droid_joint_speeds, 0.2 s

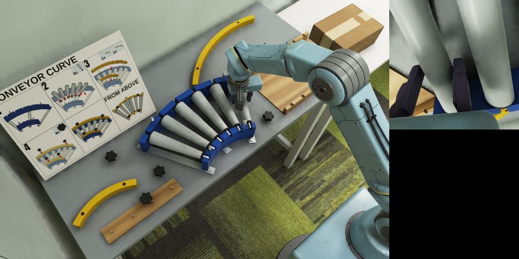R joints -3 45 -3 83 -12 63 8, 642 21 52, -5 3 -100, 46 89 0, 41. Torso joints 504. Base. Camera 195 553 993, 40 -32 -86, -62 -78 0

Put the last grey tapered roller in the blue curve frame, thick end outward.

[0.00, -0.01, 0.00, 0.00, -0.01, 0.01, 0.00, 0.34, 0.000, 0.000, 0.000, 0.00]
